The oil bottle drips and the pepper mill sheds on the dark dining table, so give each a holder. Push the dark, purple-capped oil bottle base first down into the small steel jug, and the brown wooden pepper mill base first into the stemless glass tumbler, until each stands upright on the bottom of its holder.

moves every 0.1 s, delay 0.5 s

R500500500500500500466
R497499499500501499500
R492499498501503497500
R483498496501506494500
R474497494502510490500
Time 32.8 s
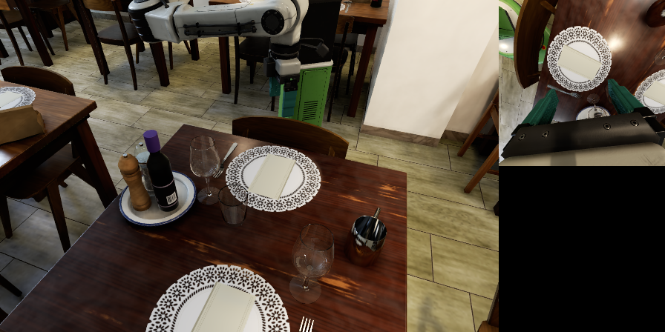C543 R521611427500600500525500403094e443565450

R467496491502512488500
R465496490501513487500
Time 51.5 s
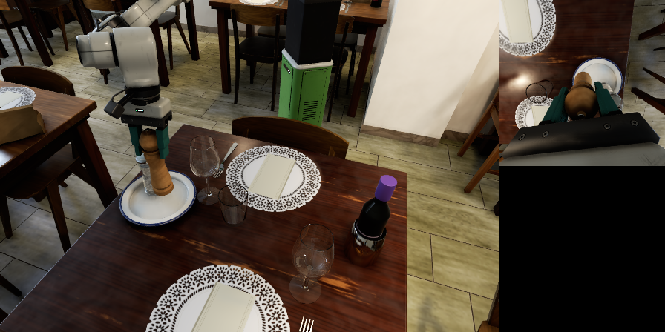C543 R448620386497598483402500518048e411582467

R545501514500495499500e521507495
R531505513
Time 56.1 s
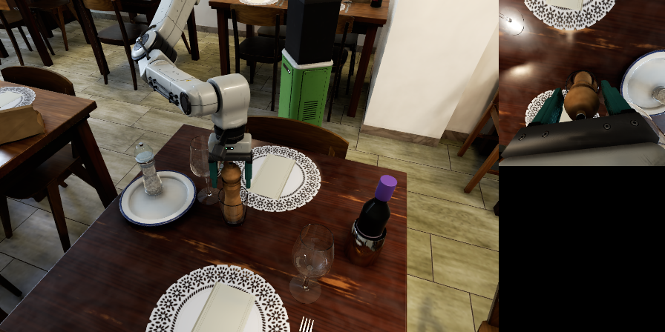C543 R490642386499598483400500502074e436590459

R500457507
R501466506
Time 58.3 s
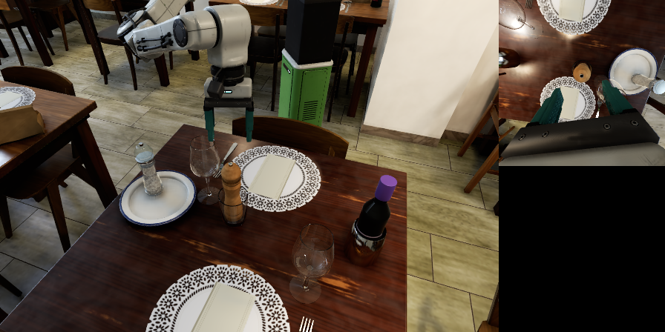C543 R490612391499598483400500502074e432577455

hold
hold
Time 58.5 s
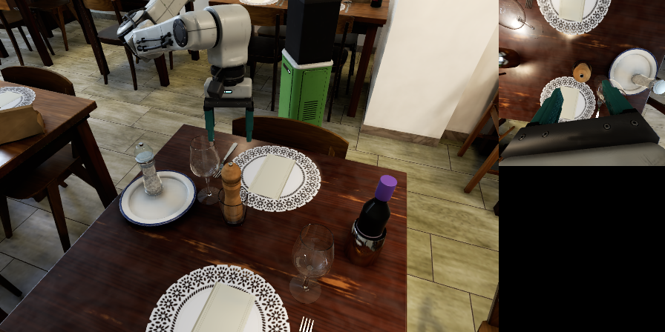C543 R490612391499598483400500502074e432577455

done
